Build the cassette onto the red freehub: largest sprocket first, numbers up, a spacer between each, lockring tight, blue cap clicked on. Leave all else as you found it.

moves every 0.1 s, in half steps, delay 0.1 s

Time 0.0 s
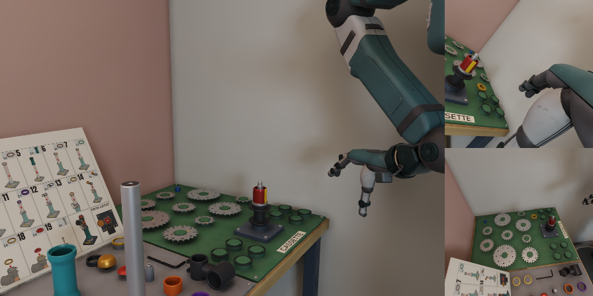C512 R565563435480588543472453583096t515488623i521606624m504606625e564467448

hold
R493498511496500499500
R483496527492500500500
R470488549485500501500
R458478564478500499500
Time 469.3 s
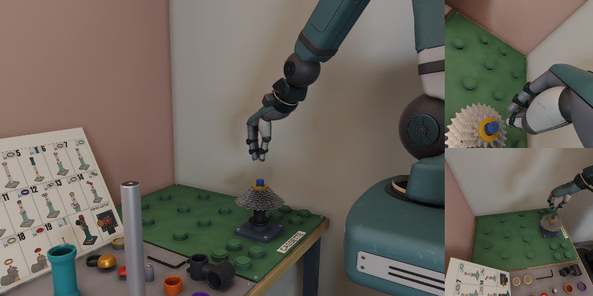C512 R520546464500600500445500583049t515519628i523581628m502585627e576435387

R517418479t499447481i498546482
R518426477t500475485
R515444481i499508493m501509493
R509464488t501496496m500505496
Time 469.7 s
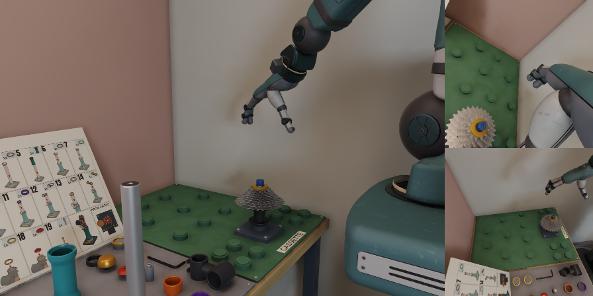C512 R524530460500600501445499584096t515465608i521627609m504627611e586436373

R505482495
hold
R500500500
hold
hold
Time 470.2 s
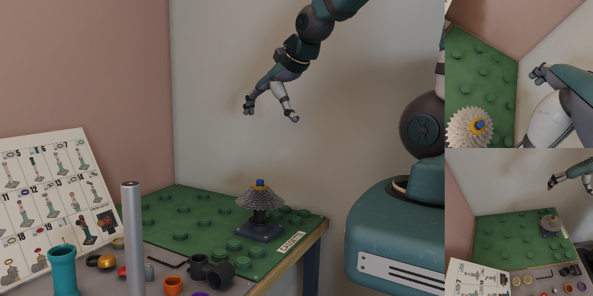C512 R524528459500600500445500584096t515463606i521630607m504630608e587436371

Rt500502502i500497503m500499501
Rt500509508i500491509m500494506
Rt500517513i500481515m500489510
Rt500519513i500481513m500481514
Rt500516509i500488507m500486510
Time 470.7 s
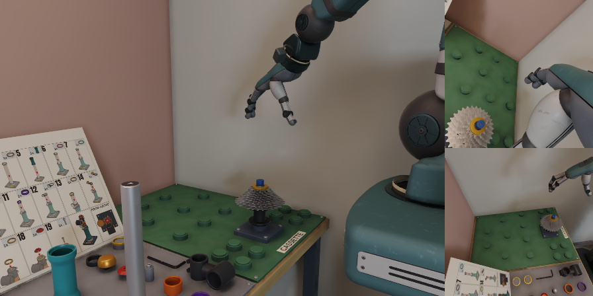C512 R524528459500600500445500584096t515478618i521614620m504619618e587436371

Rt501510505i500491504m500487507
Rt500505502
hold
hold
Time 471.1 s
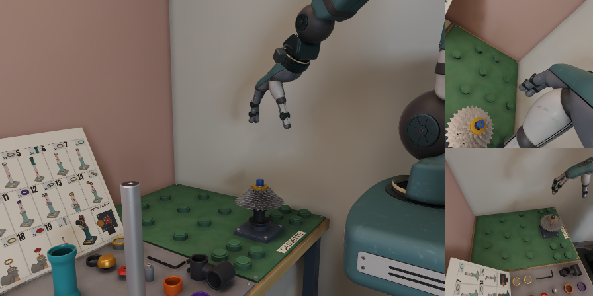C512 R524528459500600500445500584096t515488623i521606624m504607625e587436371

hold
hold
hold
hold
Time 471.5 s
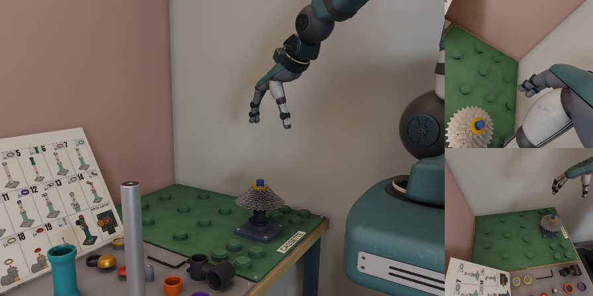C512 R524528459500600500445500584096t515488623i521605624m504606625e587436371

hold
hold
hold
hold
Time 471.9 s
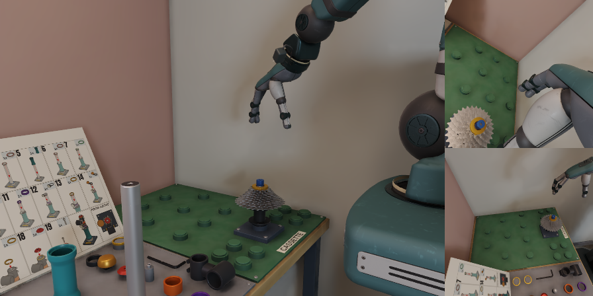C512 R524528459500600500445500584096t515488623i521605624m504606625e587436371

done
